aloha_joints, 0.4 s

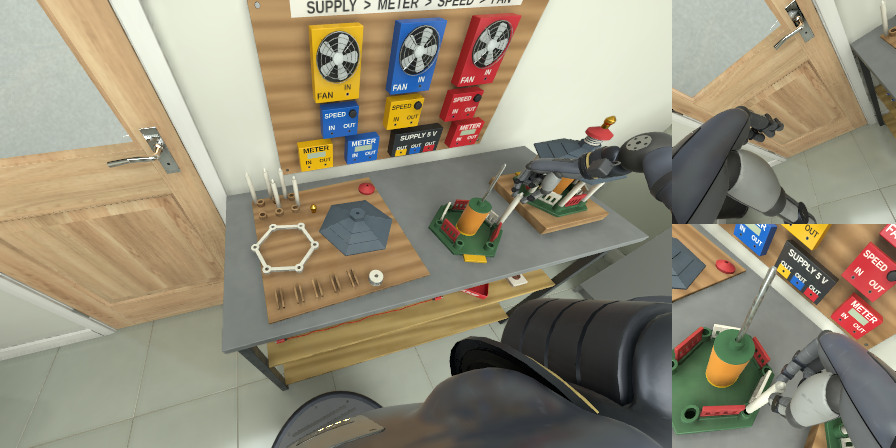R joints 118 108 -116 74 113 -62 -42, 362 -676 150, 5 14 -99, 100 7 6, 2, tips 16 35 124, 16 59 126, 6 44 66, -10 41 59, -21 40 53. L joints 92 87 -67 131 81 -83 44, 421 340 312, 0 0 -100, -100 0 0, 96, tips 15 12 123, 21 -106 124, 4 -106 125, -13 -107 122, -28 -104 102. Torso joints 711. Base. Camera 121 -32 599, 59 -27 -76, -41 -91 0
[1.611, 1.526, -1.162, 2.290, 1.422, -1.441, 0.769, 1.00, 0.015, 0.012, 0.123, 0.021, -0.106, 0.124, 0.004, -0.106, 0.125, -0.013, -0.107, 0.122, -0.028, -0.104, 0.102, 2.065, 1.891, -2.017, 1.299, 1.976, -1.081, -0.735, 0.02, 0.016, 0.035, 0.124, 0.016, 0.059, 0.126, 0.006, 0.044, 0.066, -0.010, 0.041, 0.059, -0.021, 0.040, 0.053, 0.711, 0.000, 0.000, 0.000]

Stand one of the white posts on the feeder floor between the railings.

[1.611, 1.526, -1.162, 2.290, 1.422, -1.440, 0.768, 1.00, 0.015, 0.012, 0.123, 0.021, -0.106, 0.124, 0.004, -0.106, 0.125, -0.013, -0.107, 0.122, -0.028, -0.104, 0.102, 2.064, 1.893, -2.039, 1.298, 1.987, -1.062, -0.747, 0.00, 0.016, 0.041, 0.122, 0.017, 0.053, 0.123, 0.006, 0.044, 0.066, -0.010, 0.042, 0.059, -0.021, 0.041, 0.053, 0.711, 0.000, 0.000, 0.000]
